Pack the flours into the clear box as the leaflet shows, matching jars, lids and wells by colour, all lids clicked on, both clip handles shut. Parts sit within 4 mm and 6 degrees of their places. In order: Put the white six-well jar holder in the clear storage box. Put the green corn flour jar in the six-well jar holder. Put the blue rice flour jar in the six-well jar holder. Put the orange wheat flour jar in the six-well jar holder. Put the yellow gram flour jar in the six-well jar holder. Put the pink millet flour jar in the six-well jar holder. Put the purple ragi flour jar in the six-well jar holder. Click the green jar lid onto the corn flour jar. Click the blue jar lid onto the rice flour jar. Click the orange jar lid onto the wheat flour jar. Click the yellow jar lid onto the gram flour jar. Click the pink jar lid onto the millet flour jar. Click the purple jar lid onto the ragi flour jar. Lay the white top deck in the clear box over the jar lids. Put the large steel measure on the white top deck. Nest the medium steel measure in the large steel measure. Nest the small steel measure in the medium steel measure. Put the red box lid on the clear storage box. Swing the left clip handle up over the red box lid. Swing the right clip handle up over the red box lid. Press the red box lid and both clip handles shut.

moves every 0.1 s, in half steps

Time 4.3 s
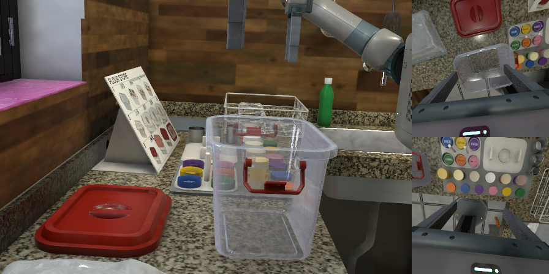C513 R558514571500600500510500600128e576463652 L513504459500600500510500599128e580453409

R502498502 L502498502
B500504500
B500515499
B501529497
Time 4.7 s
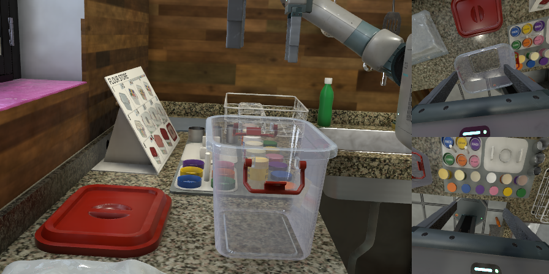C513 R558514569500600499510501599128e576463650 L512503457500600499510501599128e580453407

B502542495
R501498486 B502552495
L501502490 B501557495
B501559495
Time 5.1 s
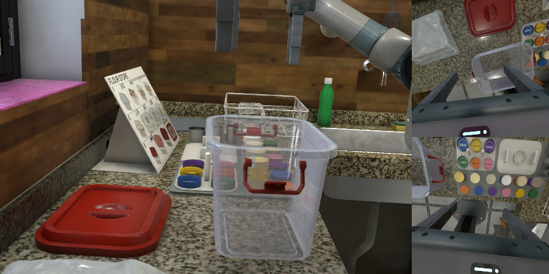C513 R555514545500600500512500599128e575463630 L508504434500600500512500599128e575453387

B502556495
B502550495
B501540496
B501529497
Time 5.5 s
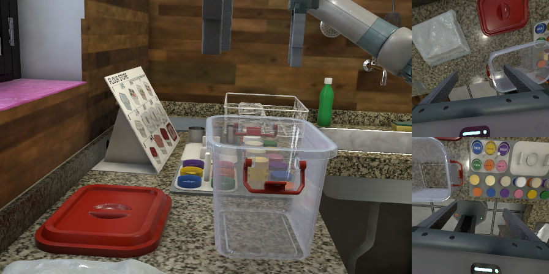C513 R553514526500600500513500599128e573463609 L504504415500600500513499599128e570453366

B501515498
hold
hold
hold
